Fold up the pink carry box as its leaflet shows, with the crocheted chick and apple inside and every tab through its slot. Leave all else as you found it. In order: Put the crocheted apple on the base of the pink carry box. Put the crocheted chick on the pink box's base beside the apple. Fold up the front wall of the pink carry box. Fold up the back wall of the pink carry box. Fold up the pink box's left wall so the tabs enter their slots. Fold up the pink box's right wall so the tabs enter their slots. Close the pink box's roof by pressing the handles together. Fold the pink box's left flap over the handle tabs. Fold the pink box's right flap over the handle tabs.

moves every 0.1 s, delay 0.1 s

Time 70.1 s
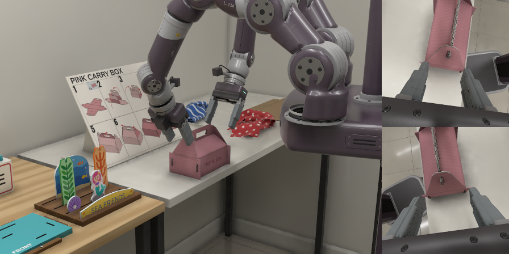C516 R528613652468584457419500559079e561498663 L495612609530584544582501442081e514508562

R516471520504500497500 L487472480496500502500
R510481512 L492482487497500502500
R504493504501499498500 L498493495
hold
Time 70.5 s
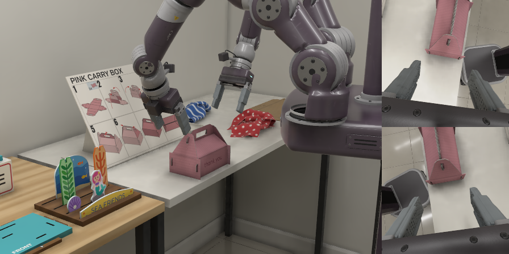C516 R533605658470586460419500559079e567491660 L492604603528587541582501443080e515503558

R500499499500500500500 L500500499
hold
R501499499
hold
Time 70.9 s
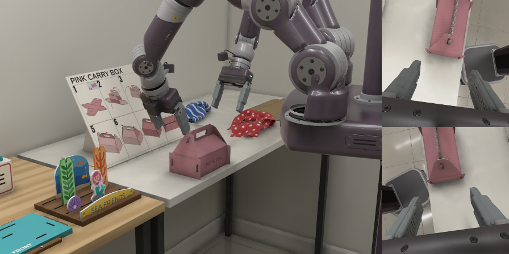C516 R532605658471587460419500559079e567491660 L491604603528587541582501442080e515503558

hold
hold
hold
hold
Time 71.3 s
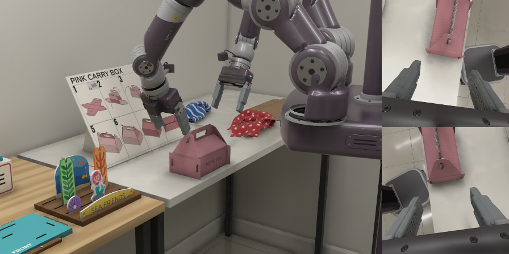C516 R532605658471587460419500559079e567491660 L491604603528587541582501442080e515503558

hold
hold
hold
hold
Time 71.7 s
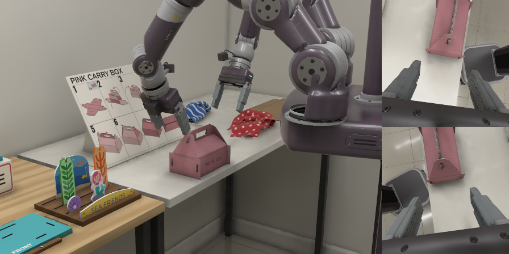C516 R532605658471587460419500559079e567491660 L491604603528587541582501442080e515503558

done
